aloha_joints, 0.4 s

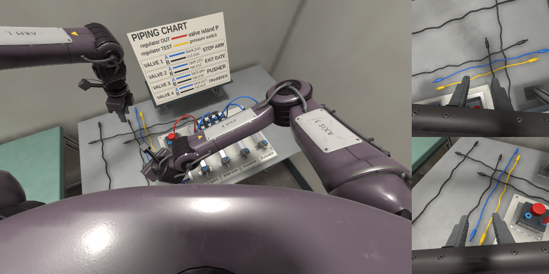R joints 75 -1 -114 107 -27 -51 -66, 316 223 1000, 41 59 -70, 82 -57 0, 39. L joints 115 43 -132 95 -78 11 50, 480 333 1071, -9 23 -97, 99 7 -8, 35. Torso joints 873. Base. Head 0 62. Camera 120 3 1565, 47 0 -88, 0 -100 0
[2.006, 0.752, -2.295, 1.666, -1.365, 0.184, 0.865, 0.32, 1.302, -0.023, -1.984, 1.859, -0.471, -0.899, -1.155, 0.36, 0.873, 0.000, 0.000, 0.000, 0.001, 1.081]

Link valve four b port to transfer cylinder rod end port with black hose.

[1.840, 0.542, -2.403, 1.514, -1.397, 0.042, 1.019, 0.32, 1.345, -0.048, -2.044, 1.842, -0.363, -0.787, -1.254, 0.36, 0.873, 0.000, 0.000, 0.000, -0.001, 1.082]
